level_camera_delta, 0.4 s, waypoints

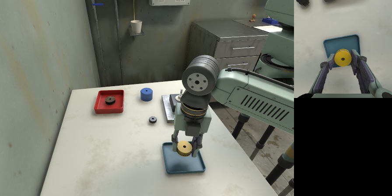R 117 420 318, 0 100 0, 99 0 -12, 44. Base. Camera 1340, 1 60 80, 100 -1 0

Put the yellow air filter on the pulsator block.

R504422539500500500497 B500500500
